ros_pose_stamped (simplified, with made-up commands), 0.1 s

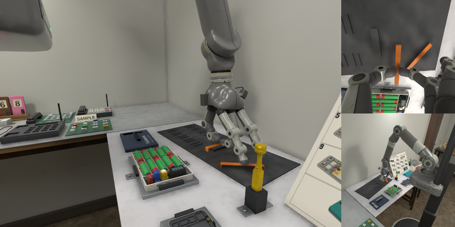R 549 -49 55, 0 -5 -100, -6 -100 5, 3, tips 0 -16 158, 30 111 167, 0 11 160, -30 110 167. Camera 184 -407 270, 47 85 -24, 87 -49 -3
pose: {position: {x: 0.5490, y: -0.0487, z: 0.0549}, orientation: {x: 0.999, y: -0.029, z: 0.002, w: 0.026}}
gripper: {position: 0.0032}
thumb: {thumb_x: 0.0000, thumb_y: -0.0155, thumb_z: 0.1577}
index: {index_x: 0.0303, index_y: 0.1109, index_z: 0.1675}
middle: {middle_x: 0.0000, middle_y: 0.0110, middle_z: 0.1600}
ring: {ring_x: -0.0303, ring_y: 0.1102, ring_z: 0.1672}

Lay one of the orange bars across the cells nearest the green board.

pose: {position: {x: 0.4812, y: -0.0364, z: 0.0548}, orientation: {x: 0.999, y: -0.042, z: -0.002, w: 0.025}}
gripper: {position: 0.0002}
thumb: {thumb_x: 0.0000, thumb_y: -0.0141, thumb_z: 0.1571}
index: {index_x: 0.0303, index_y: 0.1104, index_z: 0.1677}
middle: {middle_x: 0.0000, middle_y: 0.0093, middle_z: 0.1587}
ring: {ring_x: -0.0303, ring_y: 0.1104, ring_z: 0.1671}
